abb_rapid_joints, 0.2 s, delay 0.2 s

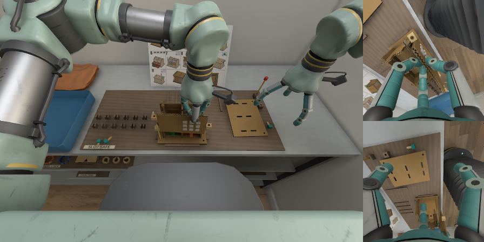R joints 99 64 -87 115 -124 121 49, 423 -337 197, 0 0 -100, -77 64 0, 134, tips 0 -75 146, 65 37 147, -65 37 146. L joints 105 8 -93 106 -104 102 -119, 374 -42 200, -7 1 -100, -99 7 7, 2, tips 0 12 147, 6 -5 145, -6 -5 146. Torso joints 377. Base. Head 0 54. Camera 98 -3 562, 58 0 -82, 0 -100 0
T_ROB_R: MoveAbsJ [98.6,64.2,-86.8,115.1,-123.6,121.2,49.5], vmax, fine, tool0;
T_ROB_R: g_MoveTo 133.6;
T_ROB_R: Set_thumb [0.0,-74.8,146.4];
T_ROB_R: Set_index [64.8,37.4,146.6];
T_ROB_R: Set_middle [-64.9,37.3,146.5];
T_ROB_L: MoveAbsJ [105.1,7.7,-93.2,106.4,-103.8,102.4,-118.9], vmax, fine, tool0;
T_ROB_L: g_MoveTo 2.1;
T_ROB_L: Set_thumb [0.0,11.9,146.7];
T_ROB_L: Set_index [6.0,-4.8,145.4];
T_ROB_L: Set_middle [-5.8,-4.9,146.1];
Set_torso [377.4];
Set_base [0.0,0.0,0.0];
Set_head [0.0,54.5];

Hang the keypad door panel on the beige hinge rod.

T_ROB_R: MoveAbsJ [98.9,64.2,-86.8,115.1,-123.6,121.4,49.3], vmax, fine, tool0;
T_ROB_R: g_MoveTo 134.6;
T_ROB_R: Set_thumb [0.0,-74.2,146.5];
T_ROB_R: Set_index [65.2,37.6,146.5];
T_ROB_R: Set_middle [-65.2,37.5,146.4];
T_ROB_L: MoveAbsJ [100.5,7.4,-95.5,107.0,-108.1,100.5,-117.6], vmax, fine, tool0;
T_ROB_L: g_MoveTo 0.0;
T_ROB_L: Set_thumb [0.0,-1.2,140.0];
T_ROB_L: Set_index [-7.6,5.0,135.6];
T_ROB_L: Set_middle [7.9,4.6,136.1];
Set_torso [375.7];
Set_base [0.0,-0.1,0.0];
